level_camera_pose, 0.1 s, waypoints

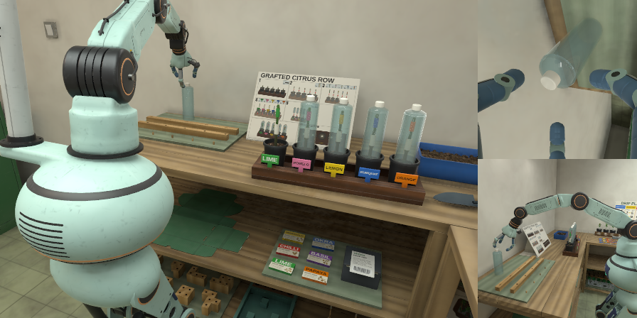R -244 258 1556, 3 85 53, -89 27 -36, 75, tips 0 -46 147, 39 22 146, -40 23 146. Base. Camera 474, 1 39 92, 100 -2 0
R439565639503585553411527464075t500500500i500500500m500500500 B500500500

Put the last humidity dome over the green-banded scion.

R439567640504585553411527464062t500507499i492495499m508495499
